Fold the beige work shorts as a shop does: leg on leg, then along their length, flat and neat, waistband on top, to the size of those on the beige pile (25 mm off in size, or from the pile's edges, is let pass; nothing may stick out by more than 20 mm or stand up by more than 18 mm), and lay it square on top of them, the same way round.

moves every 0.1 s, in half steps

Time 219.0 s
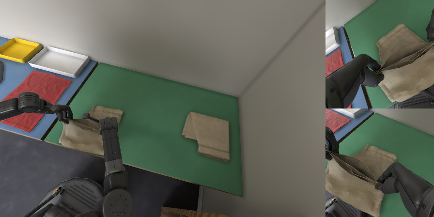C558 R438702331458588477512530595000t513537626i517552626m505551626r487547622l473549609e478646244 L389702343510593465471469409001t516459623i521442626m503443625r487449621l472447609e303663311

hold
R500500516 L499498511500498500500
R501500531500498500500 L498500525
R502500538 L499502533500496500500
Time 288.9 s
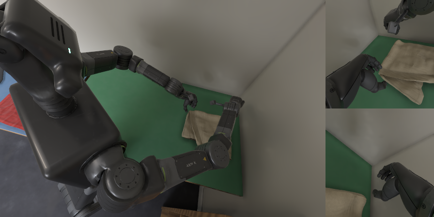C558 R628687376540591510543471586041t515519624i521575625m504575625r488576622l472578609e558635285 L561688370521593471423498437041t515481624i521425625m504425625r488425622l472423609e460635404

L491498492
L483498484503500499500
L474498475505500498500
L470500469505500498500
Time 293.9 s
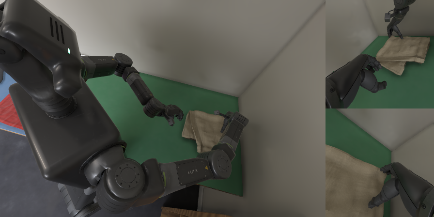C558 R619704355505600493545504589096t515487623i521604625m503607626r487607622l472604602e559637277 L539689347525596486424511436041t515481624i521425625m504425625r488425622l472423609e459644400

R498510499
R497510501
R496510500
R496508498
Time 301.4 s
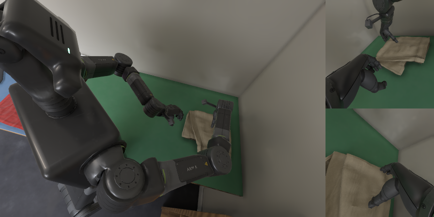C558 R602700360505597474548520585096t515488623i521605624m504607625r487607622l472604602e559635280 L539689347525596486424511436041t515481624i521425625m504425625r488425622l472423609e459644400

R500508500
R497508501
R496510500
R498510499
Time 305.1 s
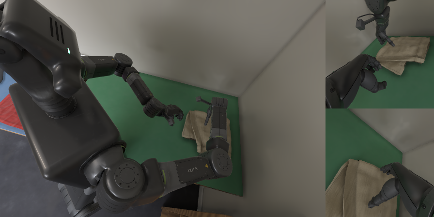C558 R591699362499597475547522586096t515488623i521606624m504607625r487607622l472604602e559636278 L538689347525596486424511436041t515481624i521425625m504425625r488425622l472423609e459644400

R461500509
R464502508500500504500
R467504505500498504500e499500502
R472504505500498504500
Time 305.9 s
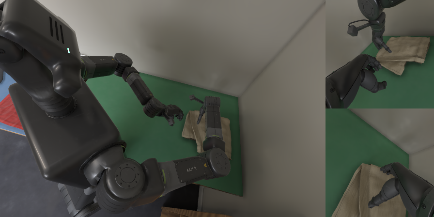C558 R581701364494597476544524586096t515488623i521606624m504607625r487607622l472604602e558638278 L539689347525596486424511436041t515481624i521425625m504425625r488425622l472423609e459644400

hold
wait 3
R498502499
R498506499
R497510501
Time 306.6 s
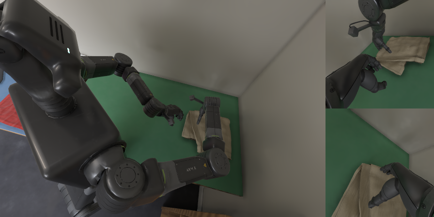C558 R581702364494597476545524586096t515488623i521606624m504607625r487607622l472604602e558638278 L539689347525596486424511436041t515481624i521425625m504425625r488425622l472423609e459644400

R497510501
R496510498
R496510498
R498510499
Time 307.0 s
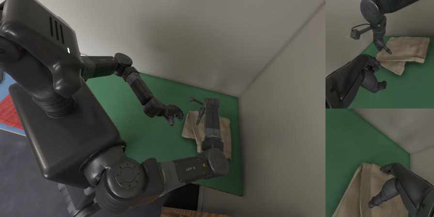C558 R581704364494597476545524586096t515488623i521606624m504607625r487607622l472604602e558639279 L539689347525596486424511436041t515481624i521425625m504425625r488425622l472423609e459644400

R497510501501500498500
R497510501
R497510501
R498508499
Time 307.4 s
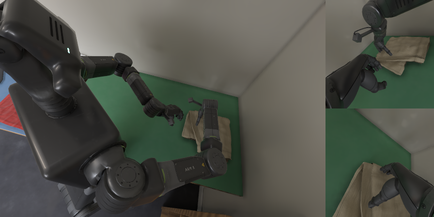C558 R581707364495597476545524586096t515488623i521606624m504607625r487607622l472604602e557640279 L539689347525596486424511436041t515481624i521425625m504425625r488425622l472423609e459644400

R498508499
R498510499
R498512499
R498512499502502501500
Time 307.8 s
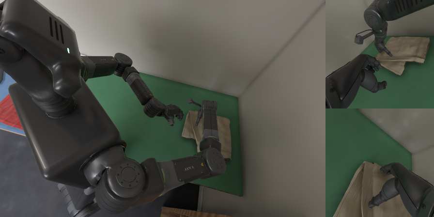C558 R581709364495597476545524586096t515488623i521606624m504607625r487607622l472604602e556641280 L538689347525596486424511436041t515481624i521425625m504425625r488425622l472423609e459644400

R496510498
R496506498500500500500
Rm500499500
hold
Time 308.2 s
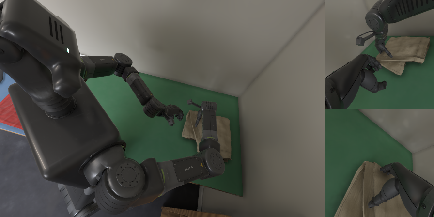C558 R581711365495597477545523586096t515488623i521606624m504607625r487607622l472604602e556642279 L538689347525596486424511436041t515481624i521425625m504425625r488425622l472423609e459644400

hold
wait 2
R498492499
R498482499498500499500
R498474499
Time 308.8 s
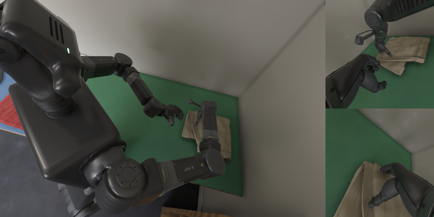C558 R581709364495597477545523586096t515488623i521606624m504606625r487607622l472604602e556642279 L539689347525596486424511436041t515481624i521425625m504425625r488425622l472423609e459644400

R500468500499500497500m500501500
R499464502497498497500
R499460502
R501456503496498498500
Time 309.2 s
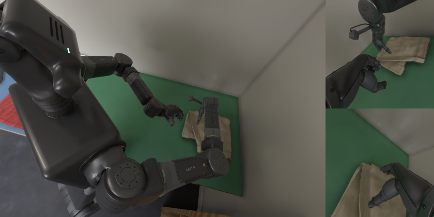C558 R581703365497597475545523586096t515488623i521606624m504607625r487607622l472604602e558639279 L539689347525596486424511436041t515481624i521425625m504425625r488425622l472423609e459644400

R503452503497500497500
R505452504495500496500e509470508
R507450505495498496500
R508450506493498497500
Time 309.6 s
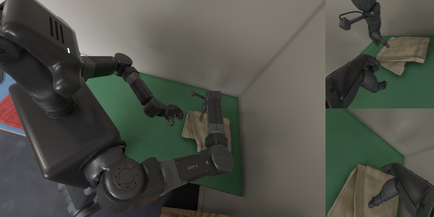C558 R583692365500596472545525586096t515488623i521606624m504607625r487607622l472604602e560634280 L539689347525596486424511436041t515481624i521425625m504425625r488425622l472423609e459644400

R510450507493498497500
R514450508492498499500
R518450508492498499500
R520454509490498498500
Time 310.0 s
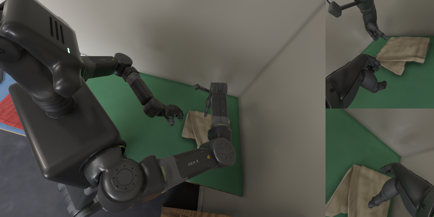C558 R586683367501594467544529585096t515488623i521606624m504607625r487607622l472604602e560628285 L539689347525596486424511436041t515481624i521425625m504425625r488425622l472423609e459644400

R519456511491500496500
R519460511493500497500
R518462510493498497500
R518466508492498499500
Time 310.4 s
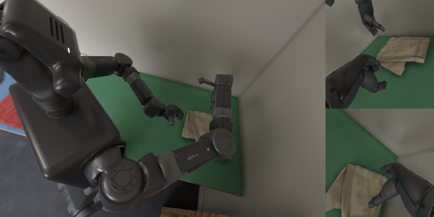C558 R591675369503592461544534583096t515488623i521606624m504607625r487607622l472604602e559623291 L539689347525596486424511436041t515481624i521425625m504425625r488425622l472423609e459644400

R515472506492500499500
R515476506495500498500
R509480504496500498500
hold
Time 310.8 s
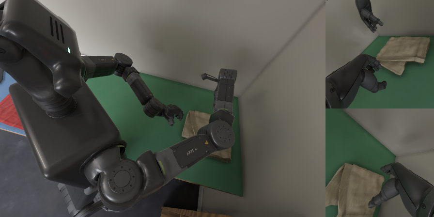C558 R594671370504591458544536582096t515488623i521606624m504607625r487607622l472604602e557619296 L538689347525596486424511436041t515481624i521425625m504425625r488425622l472423609e459644400

R501494498
hold
hold
hold
L497494503t500501500i500498500m500498500r500498500l500498500
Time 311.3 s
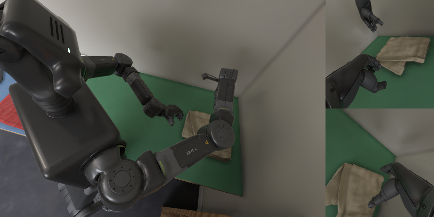C558 R594671370504591458544537582096t515488623i521606624m504607625r487607622l472604602e557618297 L538689347525596486424511436041t515481624i521425625m504425625r488425622l472423609e459644400

L494490504t500503500i500497500m500497500r500497500l500497500
L493484506499500502500t500504500i500496500m500496500r500496500l500496500
L492482508t500503500m500498500l500498500
L492478509499500502500t500504500i500496500m500496500r500496500l500496500
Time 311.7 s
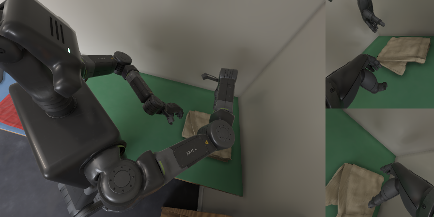C558 R594671370504591458544537582096t515488623i521606624m504607625r487607622l472604602e557618296 L537686348524596486424510436048t515485624i521421625m504421625r488421622l472419609e458643402

L491478511497502501500t500502500i500498500m500498500r500498500l500498500
L491474511497502501500t500506500i500494500m500494500r500494500l500494500
L490474513498500504500t500502500i500498500m500498500r500498500l500498500
L490472513498500504500t500507500i500493500m500493500r500493500l501494500
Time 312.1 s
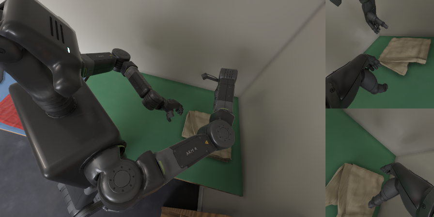C558 R594671370504591458544537582096t515488623i521606624m504607625r487607622l472604602e557618296 L536682351522596484424507436057t515489624i521417625m504417625r488416622l472414609e457640404

L488472512t500502500i500499500m500498500r500498500l501499500
L487468514498502504500t500507500i500494500m500494500r500494500l500495499e492476518
L487468514498502504500t500502500i500498500m500499500r500498500l500499500e492474518
L489470515497500503500t500507500i500493500m500493500r500493500l500496499
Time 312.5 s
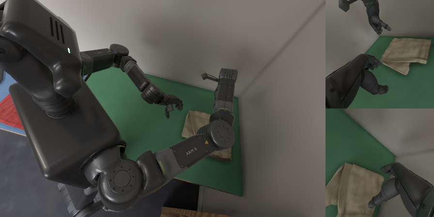C558 R594671370504591458544537582096t515488623i521606624m504607625r487607622l472604602e557618296 L533676354520596483423505437068t514495624i521412625m504412625r487411622l472409609e455636408

L489470515497500503500t501502500i500498500m500498500r500498500
L488472512t501507500i500494500m500493500r500494500l500494498
L488472512499502502500t500502500i500498500m500498500r500498500l500497499
L491474511498500504500t500507500i500493500m500493500r500493500l500494497
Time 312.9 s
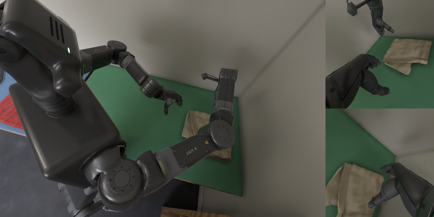C558 R594671370504591458544537582096t515488623i521606624m504607625r487607622l472604602e557618296 L532671356519596481423503437079t515500624i521406625m504406626r487406622l473406607e453633410

L491476511498500504500t500502500i500497500m500498500r500498500l500497499
L492480509t500507500i500493500m500493500r500493500l499494497
L492480508499502502500t500503500i500498500m500497500r500497500l499496498
L493484506t500507499i500495500m500492500r500492500l499494497
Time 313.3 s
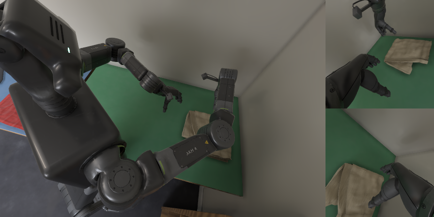C558 R594671370504591458544537582096t515488623i521606624m504607625r487607622l472604602e557618296 L530666359517597480422501437092t515507625i521400625m504400626r487399622l472400605e451630412

L494486504t500505499i500495499m500494500r500494500l500495497
Lt500505499
hold
hold
R498498499
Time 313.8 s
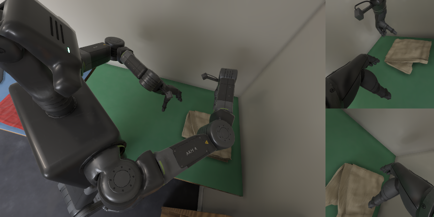C558 R594671370504591458544537582096t515488623i521606624m504607625r487607622l472604602e557618296 L530665359516597480422500437096t515512623i521396625m504394626r487393622l473398604e451629413

hold
hold
L498498499
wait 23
B495501502
B483503508
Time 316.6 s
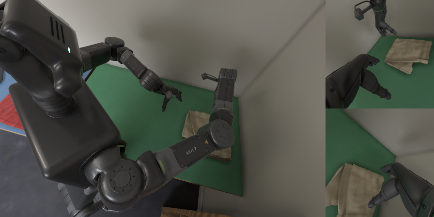C558 R593671370504590458544537582096t515488623i521606624m504607625r487607622l472604602e556618296 L529666359516597480422500437096t515512623i521396625m504394626r487393622l473398604e450629412

B468506515
B455509521
B445511525
B441512527
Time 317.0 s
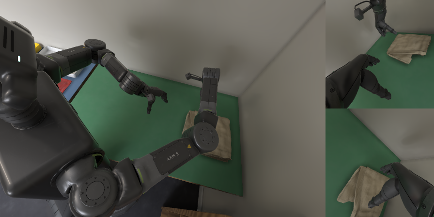C558 R570670369507591458539536585096t515488623i521606624m504607625r487607622l472604602e542618293 L507665354518597481426501432096t515512623i521396625m504394626r487393622l473398604e429629404

B440511528
B446510526
B454509522
B467507516
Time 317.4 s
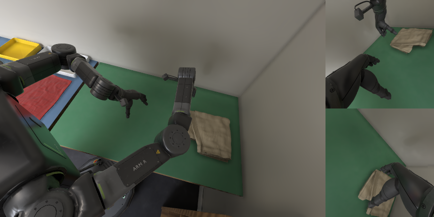C558 R547670367509591459533536587096t515488623i521606624m504607625r487607622l472604602e520618290 L485665348519597483431501428096t515512623i521396625m504394626r487393622l473398604e400629391

B482503508
hold
hold
hold
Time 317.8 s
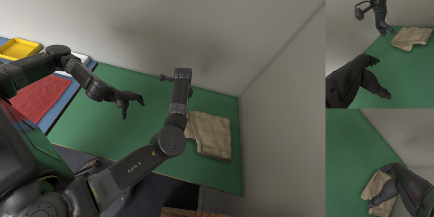C558 R543671366510591459532536587096t515488623i521606624m504607625r487607622l472604602e516618289 L481665346519597483432500427096t515512623i521396625m504394626r487393622l473398604e395629388

hold
hold
hold
hold
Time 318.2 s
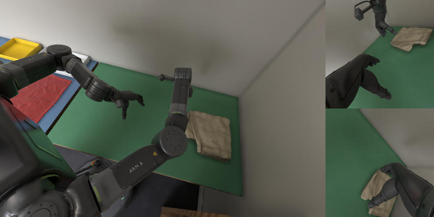C558 R543670366510591459532536587096t515488623i521606624m504607625r487607622l472604602e517618288 L481665346519597483432501427096t515512623i521396625m504394626r487393622l473398604e395629388

hold
hold
hold
hold
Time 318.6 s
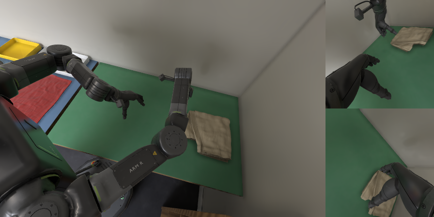C558 R543671367510590459532537587096t515488623i521606624m504607625r487607622l472604602e517618288 L481666346519597483432500427096t515512623i521396625m504394626r487393622l473398604e395629388

hold
hold
hold
hold
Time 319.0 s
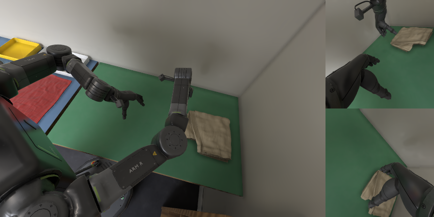C558 R543671366510591459532537587096t515488623i521606624m504607625r487607622l472604602e517618288 L481665346519597483432500427096t515512623i521396625m504394626r487393622l473398604e395629388

hold
hold
hold
hold
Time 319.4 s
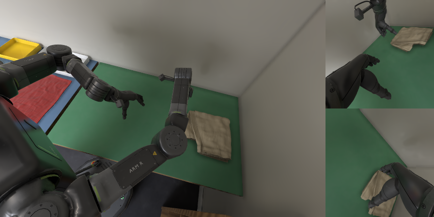C558 R543671366510591459532537587096t515488623i521606624m504607625r487607622l472604602e517618288 L481665346519597483432500427096t515512623i521396625m504394626r487393622l473398604e395629388

hold
hold
hold
hold
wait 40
done
